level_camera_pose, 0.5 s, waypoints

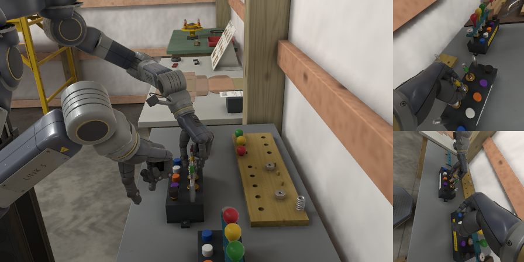R -114 386 556, 0 100 0, 48 0 88, 17, tips 15 24 124, 15 69 125, 7 43 74, -10 40 66, -21 39 59. L -32 496 827, -14 97 -20, -79 1 62, 15, tips 15 -26 124, 16 -68 125, 7 -45 69, -10 -41 61, -22 -40 54. Base. Camera 598, -2 43 90, 100 4 0
R471596389500600500548500588017t500500500i500500500m500500500r500500500l500500500 L492624457486597480421501562015t500500500i500500500m500500500r500500500l500500500 B500500500

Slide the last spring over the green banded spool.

R490602398498600508570495571017i500501500 L491608460486597482423501564016t500501500m500500504r500500504l500500503
